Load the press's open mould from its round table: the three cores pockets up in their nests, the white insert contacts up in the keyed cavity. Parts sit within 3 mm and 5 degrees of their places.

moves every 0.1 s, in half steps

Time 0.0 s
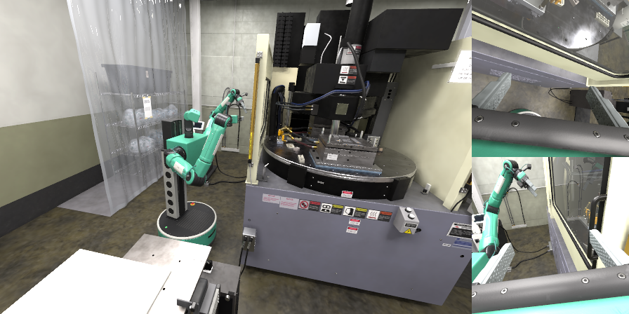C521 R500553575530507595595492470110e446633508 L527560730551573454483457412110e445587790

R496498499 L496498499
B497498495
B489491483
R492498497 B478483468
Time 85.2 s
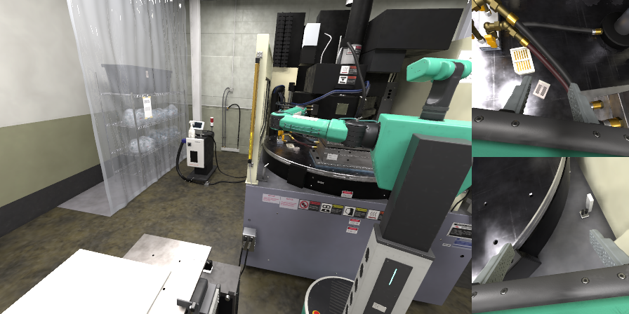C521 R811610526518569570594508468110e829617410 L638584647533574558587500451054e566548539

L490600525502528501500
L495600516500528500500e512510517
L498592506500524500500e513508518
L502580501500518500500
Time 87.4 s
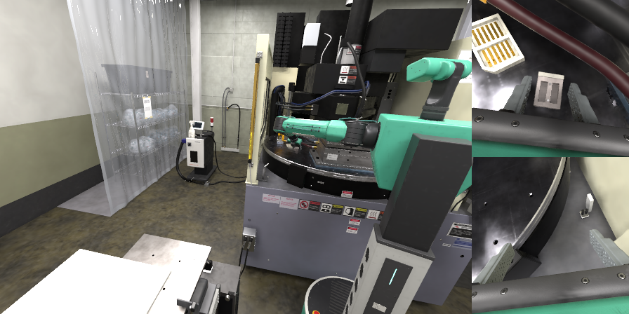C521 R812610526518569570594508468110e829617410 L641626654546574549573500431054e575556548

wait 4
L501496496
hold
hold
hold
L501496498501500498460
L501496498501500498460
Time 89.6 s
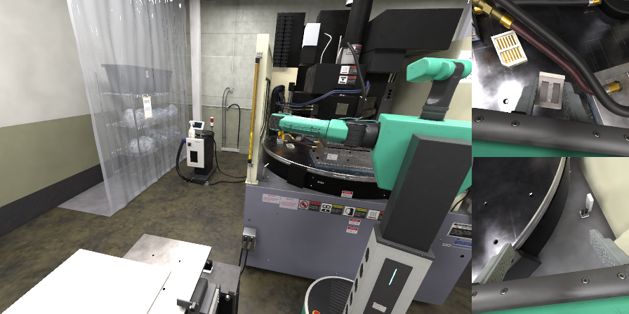C521 R811610525518569570594508468110e829617410 L639597643539576552580500440035e566550538

L524420427495484503500
L528428420495484503500
L533436414496486502500
L538442410496486502500
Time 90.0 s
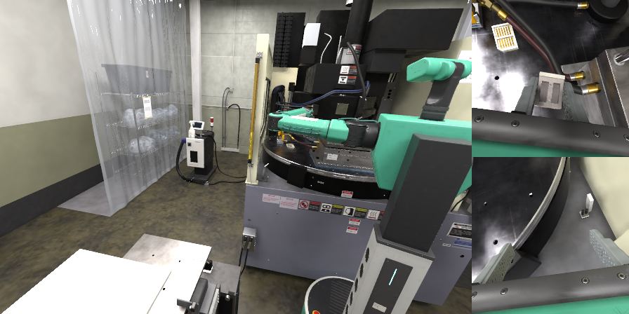C521 R812610526518569570594508468110e829617410 L645583625531578554587500450035e562549532

L542448408496484502500
L548454411497484500500
L555460411497486500500
L561464413497486500500
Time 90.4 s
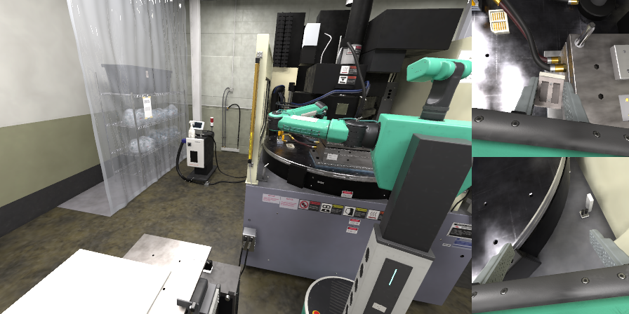C521 R812610526518569570594508468110e829617410 L656573606523579556592500461035e562548532

Re499502502 L571470421500486500500e534480545
L583476431501486498500
L595486445503486500500
L603506467503488500500
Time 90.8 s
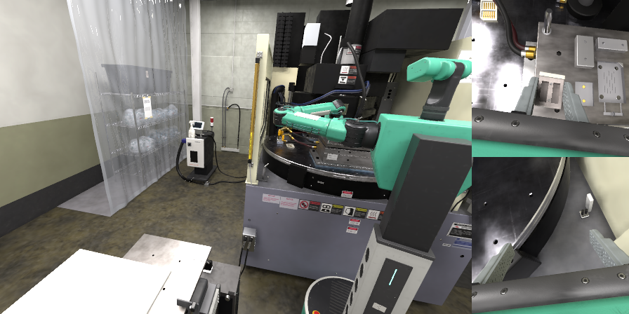C521 R812610525518569570594508468110e829617410 L675569593517578560596500472035e572543545

L598520483504490498500
L583530489507490498500
L557532489507492498500e564496545
L530524488506496499500
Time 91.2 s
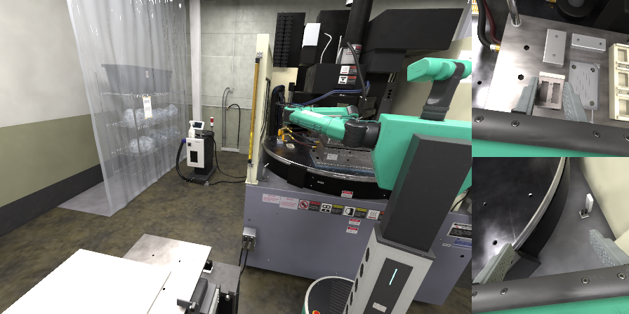C521 R812610526517569570594509468110e829617410 L691576591514576564598500479035e589541560

L510512490504498498500
L502506494
hold
hold
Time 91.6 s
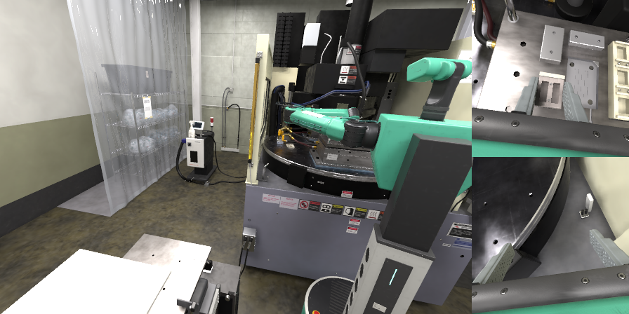C521 R812610525518569570594508468110e829617410 L692578591514575565598499479035e591542561

hold
hold
hold
L497498498
L497498498502500501500
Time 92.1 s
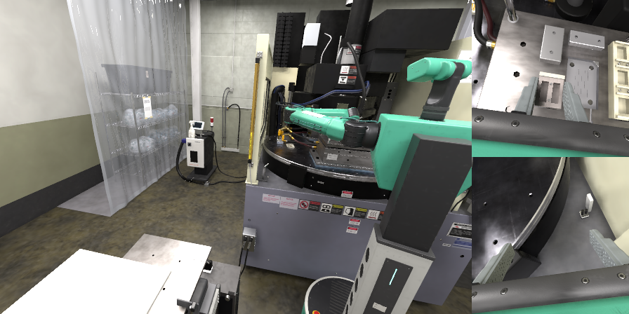C521 R812610525518569570594509468110e829617410 L691578591514575565598500479035e591542561

hold
hold
L500502500
L500508500503500500500
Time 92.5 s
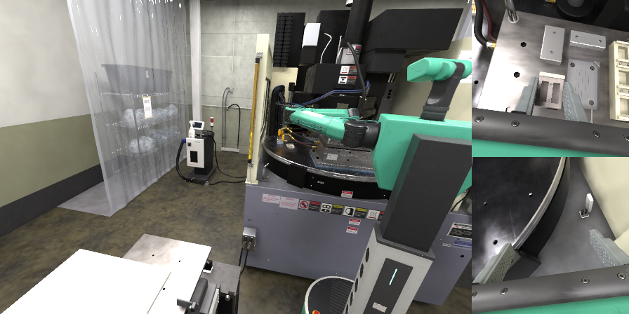C521 R812610526518569570594509468110e829617410 L692578591514574565598500479035e591542561

L498512499
L498514499503500500500
L498514499
L498510499
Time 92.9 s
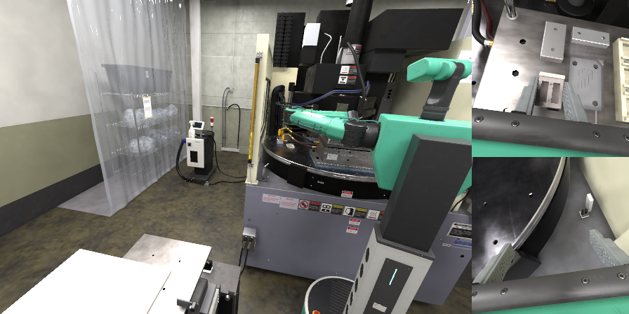C521 R812610526518569570594509468110e829617410 L691582591514573567598500479035e591543561

L500508497
L500506497
L500504497
L500504497
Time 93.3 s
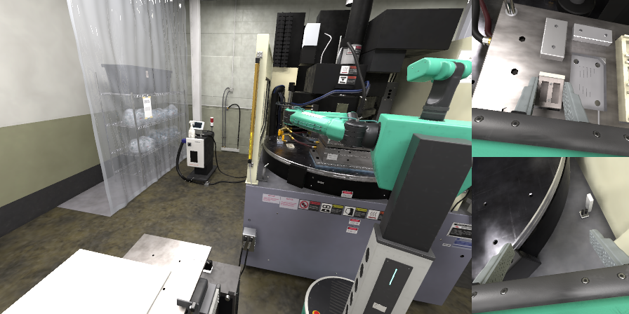C521 R812610526518569570594509468110e829617410 L692584591514573567598500479035e591544561

L500504497
L500502497
hold
hold
L498500499500500500517
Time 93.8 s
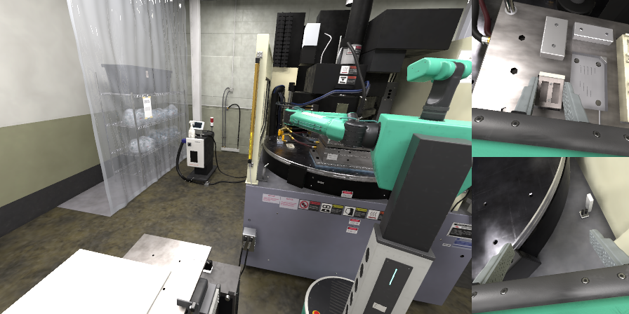C521 R812610526518569570594509468110e829617410 L692584591514573567598500479035e591545561

hold
L500498497
hold
hold
hold
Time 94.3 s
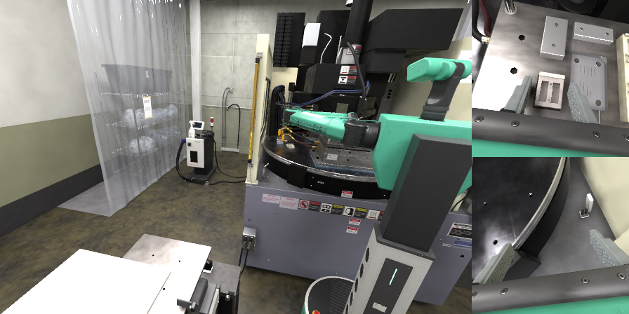C521 R812610526518569570594509468110e829617410 L692584591514573567598500479052e591545561

L498490499
L498480499
L494458498
L490430497
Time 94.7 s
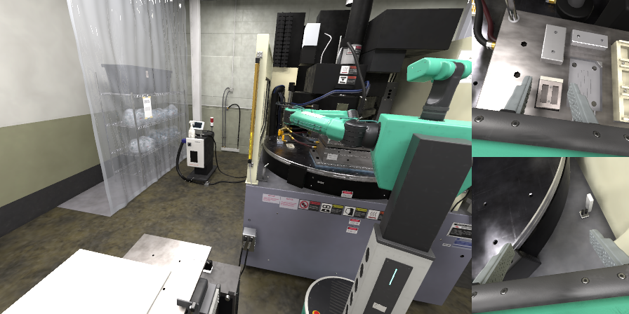C521 R812610526517569570594509468110e829617410 L691578591514573567598500479052e591543561

L473414499500502500500e477470481
L449416500500504500500e450476463
L427428506500506500500
L414446516498506499500
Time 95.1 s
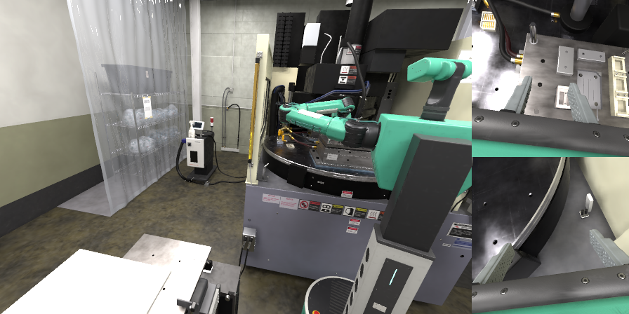C521 R812610525517569570594509468110e829617410 L678561592516573566597500476052e581539553

L410466530498506499500
L413484546499506502500
L419496561499506502500
L430506569500506500500
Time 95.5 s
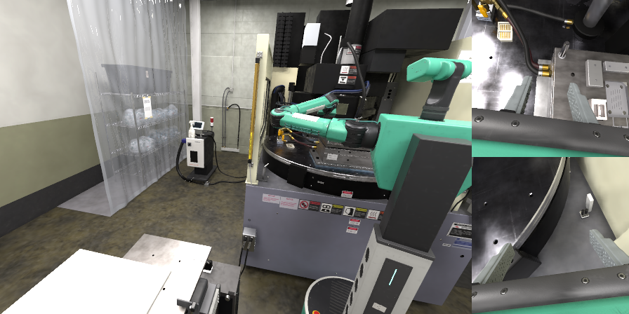C521 R812610526518569570594509468110e829617410 L660558604519574564596500471052e567544539

L437514575500506500500
L444522580500506500500
L450526585500506500500
L454530586500508500500
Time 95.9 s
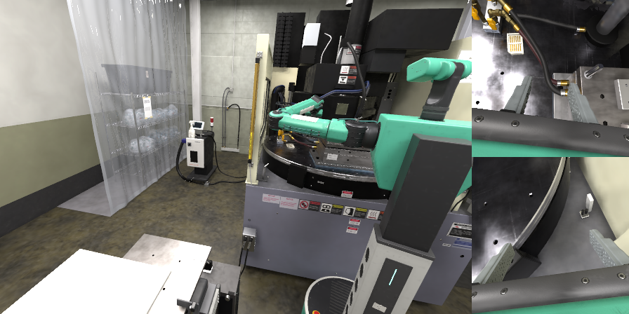C521 R812610526518569570594509468110e829617410 L647564623523575562594500466052e563547534

L461536584500508500500
L466538585502506501500
L468542585502506501500
L472548583499506502500e526496531
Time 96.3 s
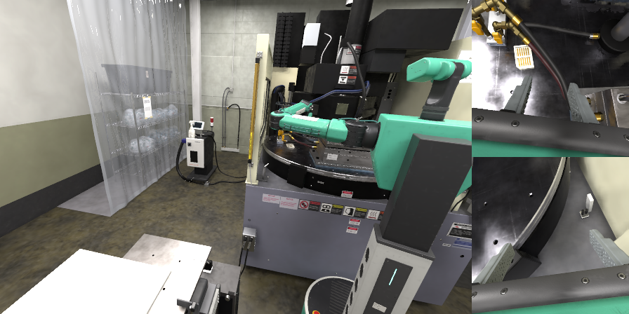C521 R812610526518569570594508468110e829617410 L639573643526575560592500461052e566547538

L475554580499506502500e529496534
L479556578500506500500e533500536
L481562575500506500500
L484568569502506501500
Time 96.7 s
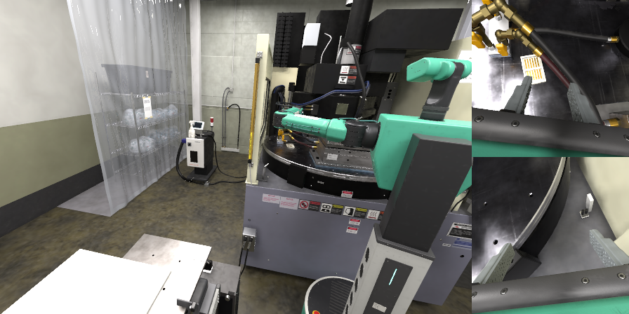C521 R812610526518569570594508468110e829617410 L634587661529576558590500456052e572547545

L486574560502506501500
L490574548500506500500
L494574536500504500500
L497572526500504500500
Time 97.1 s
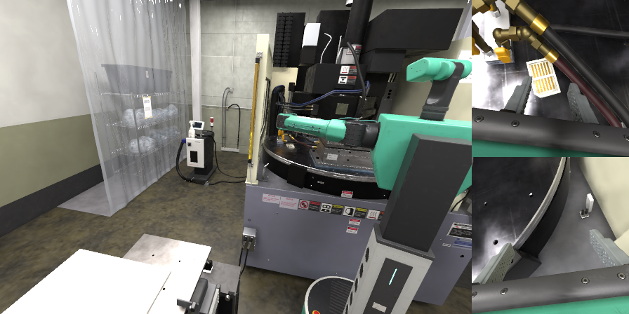C521 R811610526518569570594508468110e829617410 L631604671531576557588500453052e580552553

L499570517499504502500
L500568510
L502552504500502500500
L501532498
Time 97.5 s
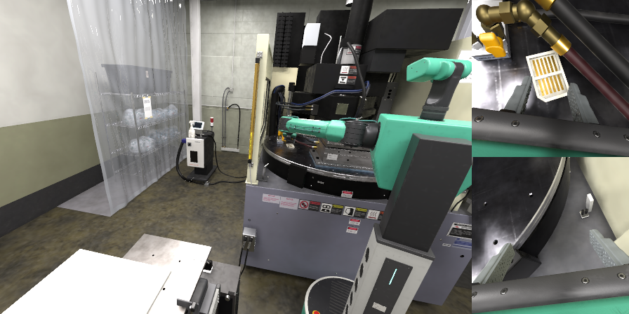C521 R812610526518569570594508468110e829617410 L631617674532577556587500451052e584557556

L502514497
L501504496
hold
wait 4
L502494497
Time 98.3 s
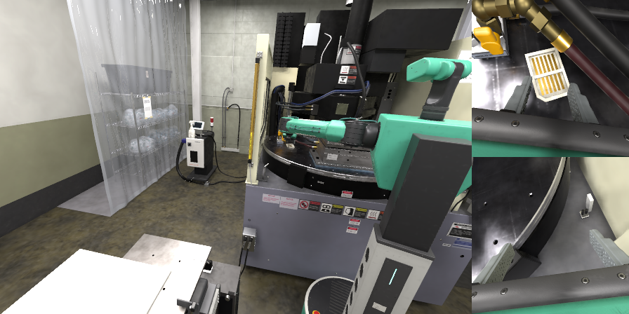C521 R811610526518569570594508468110e829617410 L631619674532577556587500451052e585558556

hold
hold
hold
L501500498502502501460
L503502500502502501460
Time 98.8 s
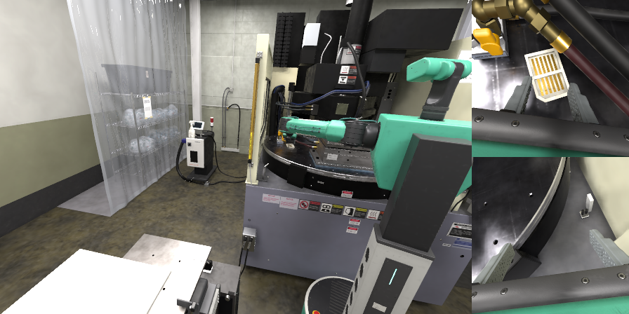C521 R811610526518569570594508468110e829617410 L631619674532577556587500450051e585558556

L504506501500500500460
L504512501500500500471e514502511
L504518501
L503518500
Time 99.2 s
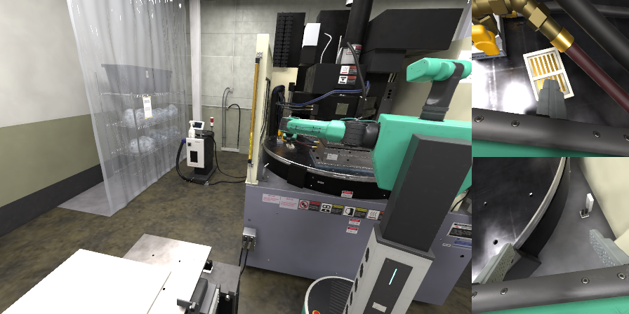C521 R812610526518569570594508468110e829617410 L632622675532577556587500450000e587558558

L502516497
L501510496
L498502493
L492498491
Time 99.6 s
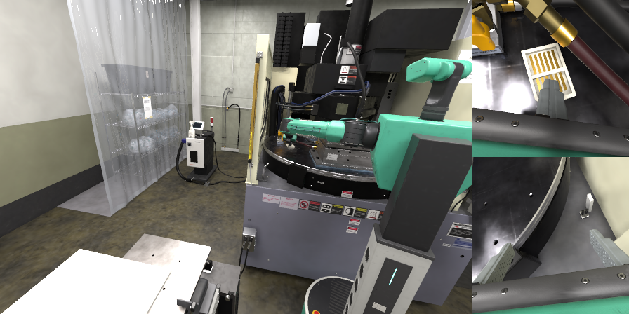C521 R811610526518569570594508468110e829617410 L632625675532577556587500450000e587559558

L484498488
L478498483
L470496476
L464496471
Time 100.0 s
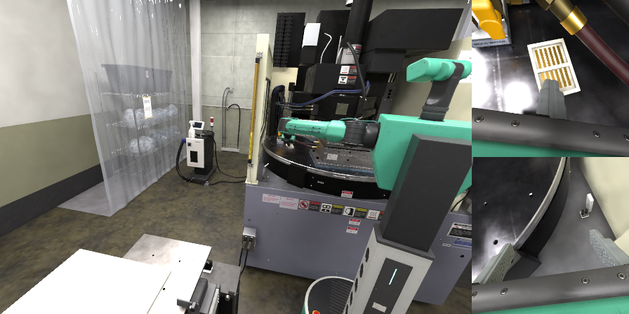C521 R812610526518569570594508468110e829617410 L627625672532577556587500450000e583559555

L461496469
L461496469
L461496469
L458498469
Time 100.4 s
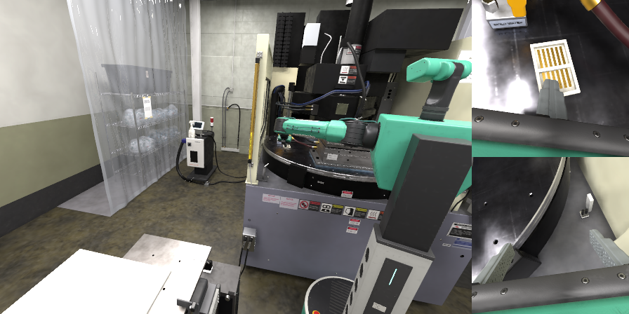C521 R811610526518569570594508468110e829617410 L618625666532577556587501450000e575558548

L461498469
L460498470
L460498470
L460500470
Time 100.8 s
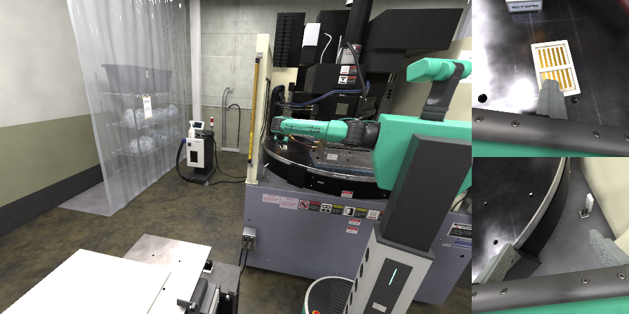C521 R812610526518569570594508468110e829617410 L608625660532576556587500450000e569556542

L464500471
L469500475
L478500483
L489498488
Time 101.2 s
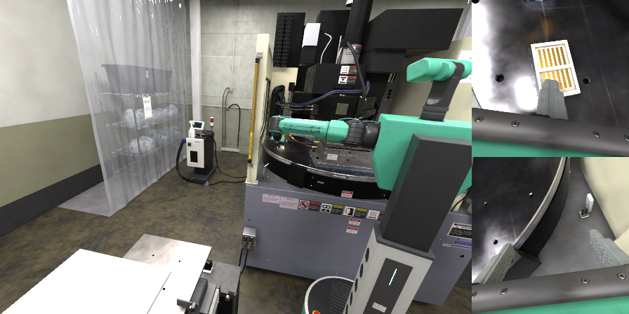C521 R811610526518569570594508468110e829617410 L602625655532576556587501450000e565555537

L495490493
L498480496
L501468498
L502464497
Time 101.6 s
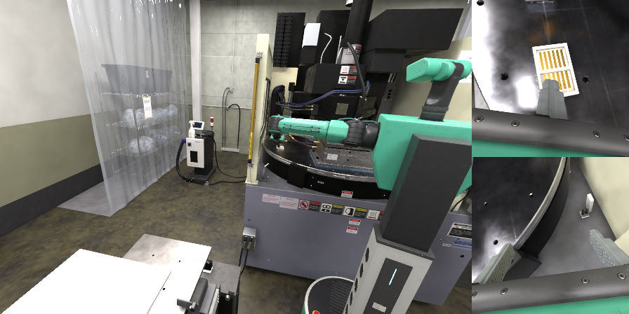C521 R811610526518569570594508468110e829617410 L601622654532577556587500450000e564554536

L502476497
hold
hold
hold
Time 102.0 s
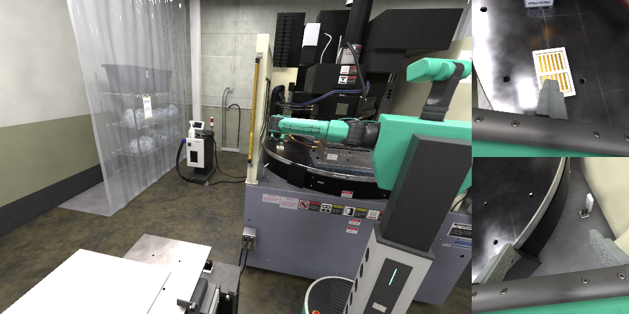C521 R811610526518569570594508468110e829617410 L601619654532577556587500450000e564553535

L502480497500494500540
L501460498500488500540
L500436500500478500540
L502416501500470500540
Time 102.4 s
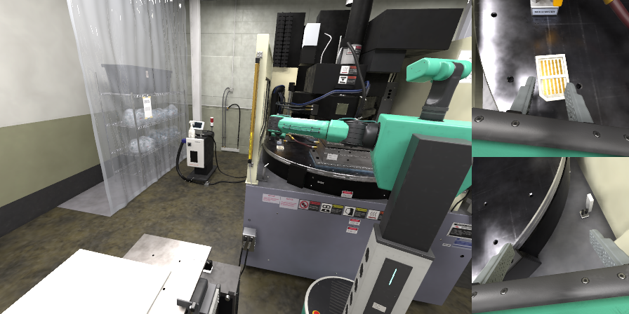C521 R811610526518569570594508468110e829617410 L601611655526577558591500459050e563552534

L503408502500466500540
L505410504500464500537
L503410505500462500500
L502412504500462500500
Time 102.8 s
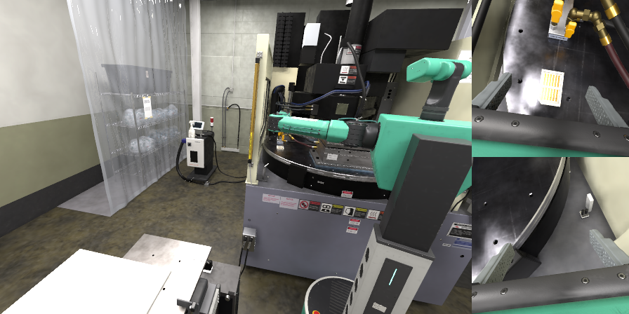C521 R812610526518569570594508468110e829617410 L601592656510577563599500485108e563550534

L503414502500462500500e517490524
L503418502500462500500e522488530
Re500498500 L506418502500464500500e528486535
L508420503500464500500e534484537
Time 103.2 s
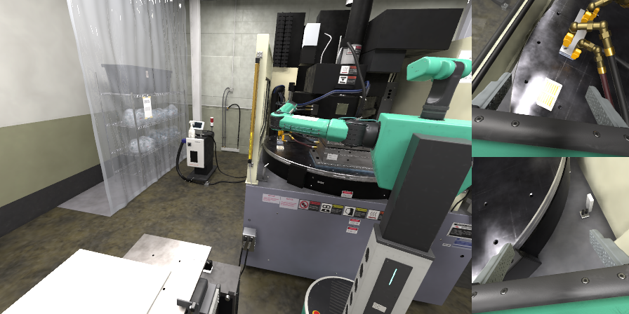C521 R811610526518569570594508468110e829616409 L601573657492577563599499514108e567548539

L509422505499464502500e539484544
L512426504500462503500
L521436509502462501500
L528456512500464500500
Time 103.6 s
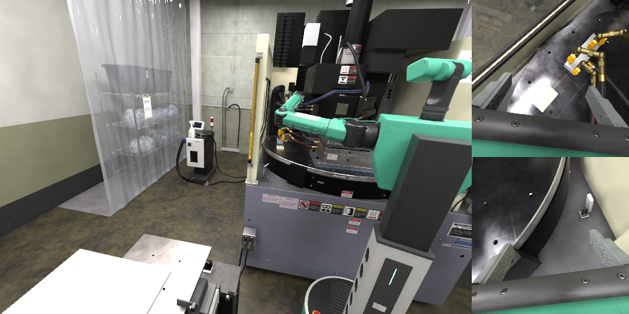C521 R812610526518569570594508468110e829617410 L604558659474577558591500541108e576544549

L525502510500464500500
L518548507499464502500
L509572502499462502500
L504576498502464501500
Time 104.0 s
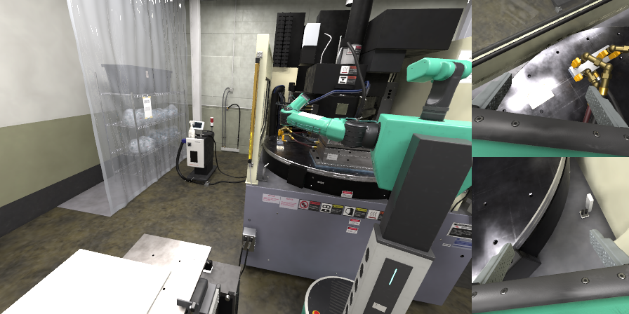C521 R812610526518569570594508468110e829617410 L608566661459578548576500565108e585545557

L504576495502464501500
L502574494500464500500
L504578495500464500500
L502582494500462500500
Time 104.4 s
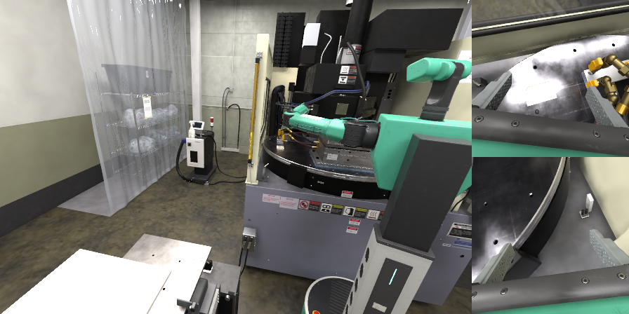C521 R812610526518569570594508468110e829617410 L609584661447578534554500584108e592550562

L501582493500464500500
L499586492500464500500e547528525
L499582492500468500500e545524520
L502572491500472500500
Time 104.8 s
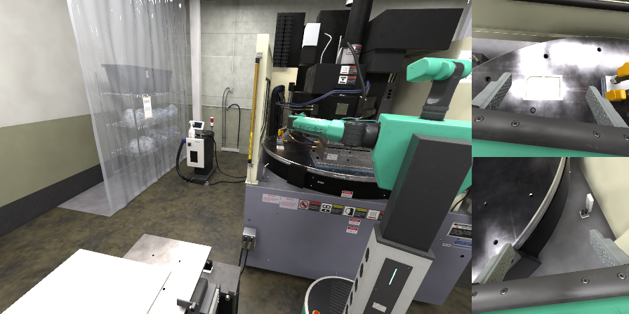C521 R812610526518569570594508468110e829617410 L609603661440578518529500596108e601556566

L502550494500480500500
L501530496502490501500
L499512494503496500500
hold
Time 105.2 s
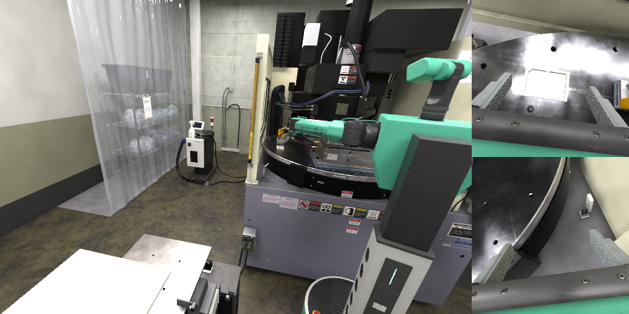C521 R812610526518569570594508468110e829617410 L609612660438577512519500598108e605559568

hold
hold
L497504498
L492512497
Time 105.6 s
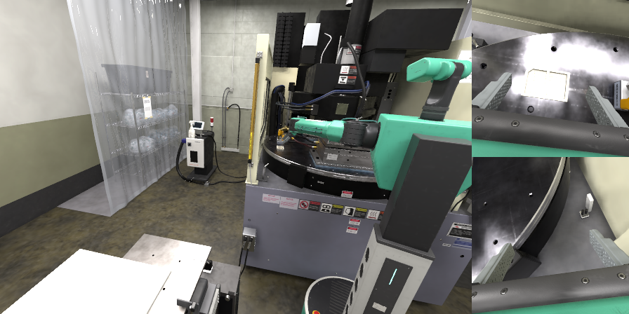C521 R812610526518569570594508468110e829617410 L609612660438578513519499598108e604559568

L488522496
L485530496
L486534499
L487534500
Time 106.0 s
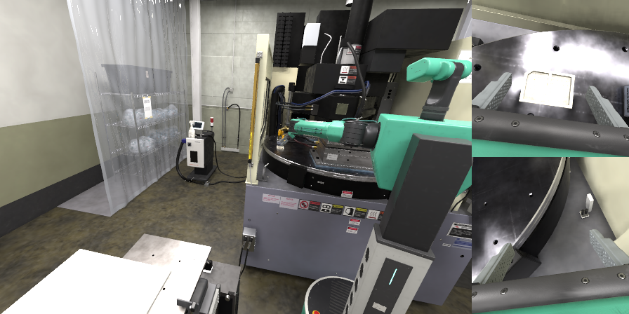C521 R811610526518569570594508468110e829617410 L605619660438578513519499598108e604562567

L491530498
L494524498
L496516499502502501500
L497508498
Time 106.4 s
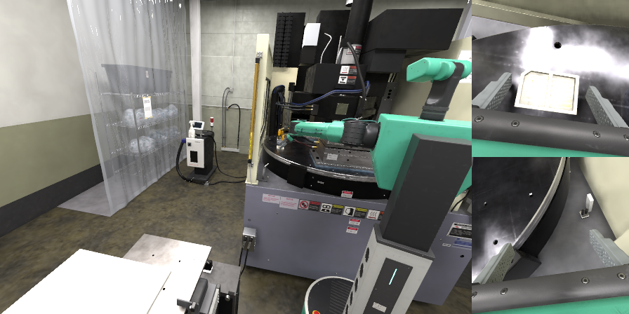C521 R812610526518569570594508468110e829617410 L604625661438577513520499598108e605564567

L498502496500500500500
hold
hold
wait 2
L500500497
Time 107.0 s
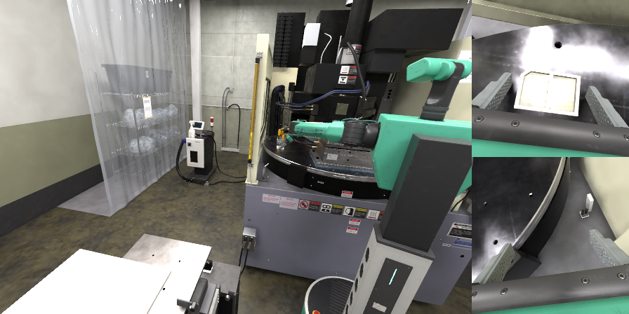C521 R812610526518569570594508468110e829617410 L603626660438577513520499598108e605565567

hold
hold
L502496497
hold
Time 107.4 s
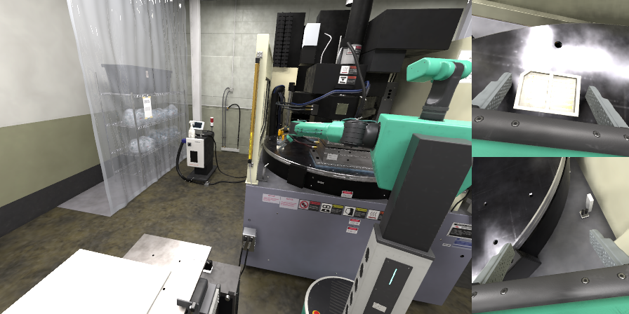C521 R812610526518569570594508468110e829617410 L603627660438577513520499598108e605565567

L501496496500500500460
L500496497500500500460
L500496497500500500460
L500498497500500500460
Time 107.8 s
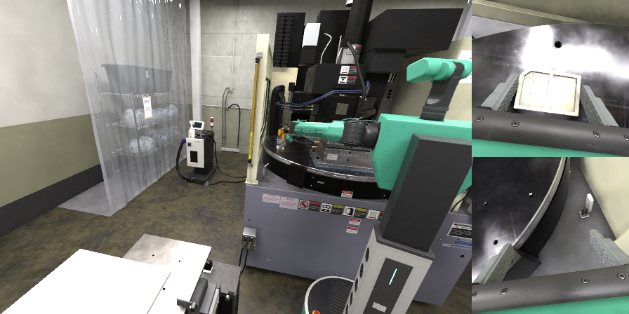C521 R812610526518569570594508468110e829617410 L603626661438577513520500598089e605565567

L501498496500500500490
L501498496500500500490
L500494497500500500490
L500482497
L500464497500502500500
